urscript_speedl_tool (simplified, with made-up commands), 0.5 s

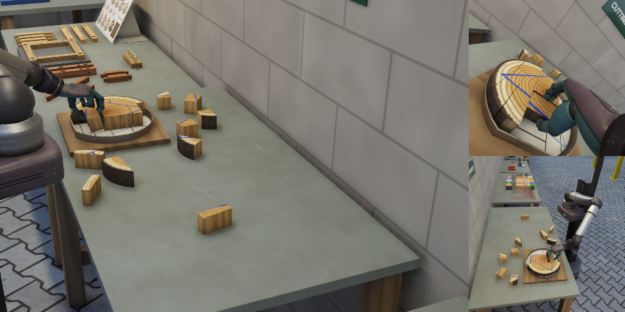R -468 818 2013, 31 94 12, 88 -33 33, 45, tips 14 16 124, 24 76 125, 6 76 125, -10 43 56, -22 42 51. Base. Camera 892, 0 44 90, 100 -1 0

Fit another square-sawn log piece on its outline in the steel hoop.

speedl(in_tool([0.000, 0.026, 0.002, 0.00, 0.00, 0.00]), a=5)
rq_move(135)
set_thumb([0.002, 0.001, 0.000])
set_index([0.000, 0.000, 0.000])
set_middle([0.000, 0.000, 0.000])
set_ring([0.001, -0.004, 0.009])
set_little([-0.001, -0.002, 0.005])
set_base([0.000, 0.000, 0.000])
